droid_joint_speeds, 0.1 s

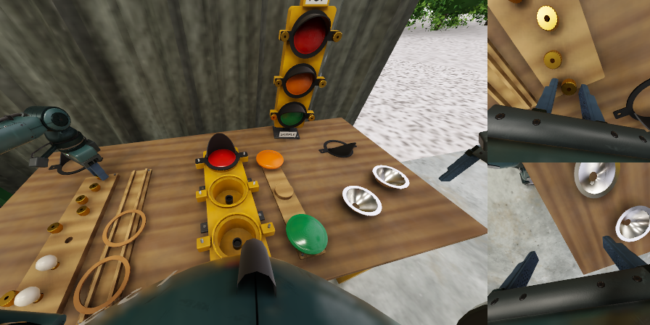R joints 140 95 -121 116 -85 109 -70, 321 -448 1026, 0 0 -100, 100 5 0, 110. L joints 80 72 -86 75 89 -84 -20, 462 518 888, 0 -1 -100, 40 92 -1, 37. Torso joints 375. Base. Head 3 44. Camera 111 4 1307, 72 4 -69, 5 -100 0

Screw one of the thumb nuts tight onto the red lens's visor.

[0.00, 0.00, 0.00, 0.00, 0.00, 0.00, 0.00, 0.00, 0.00, -0.01, 0.00, 0.00, 0.00, 0.00, 0.00, 1.00, 0.000, 0.000, 0.000, 0.00, 0.00, 0.00]
